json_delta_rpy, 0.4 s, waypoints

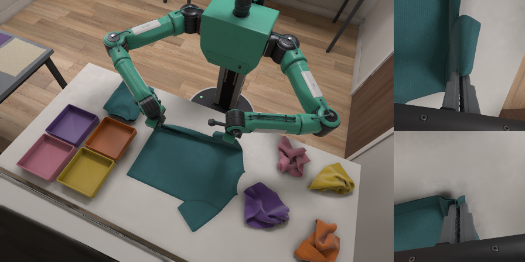R 572 -180 41, -22 -1 -98, -98 0 22, 3. L 525 172 98, -22 0 -98, -98 -1 22, 3. Base. Camera 1080 212 1049, -47 -18 -86, -41 91 4

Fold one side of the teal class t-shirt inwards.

{"right": {"position": {"x": 12.6, "y": 1.3, "z": 6.0}, "rotation": {"roll": -0.2, "pitch": 5.9, "yaw": 0.0}, "grip": 0.01}, "left": {"position": {"x": 53.8, "y": 2.5, "z": 10.0}, "rotation": {"roll": -0.2, "pitch": 5.6, "yaw": 0.0}, "grip": 0.00}, "base": {"forward": 0.0, "left": -0.5, "turn_left": 0.0}}
